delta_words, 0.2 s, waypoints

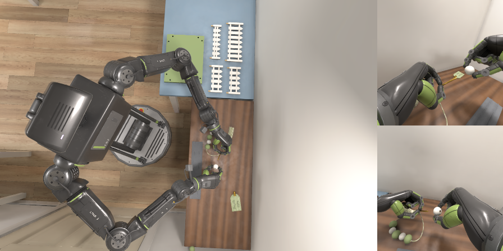R 130 1083 -86, 31 83 47, 95 -23 -23, 10, tips 15 29 124, 15 65 125, 7 45 65, -10 42 58, -22 41 53. L 169 1145 -22, -7 61 -79, -92 27 30, 0, tips 18 -37 106, 20 -51 108, 6 -45 63, -10 -43 56, -22 -42 51. Base. Camera 1263, 0 99 11, 100 0 0

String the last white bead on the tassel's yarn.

R right 5 down 6 away 9 tipaway 0 close 10t501507499i501494499m500500500r500500501l501499500 L up 2 near 6 tipnear 2 tipleft 1t501492496i502509493m500501501r500500500l501501501 B500500500
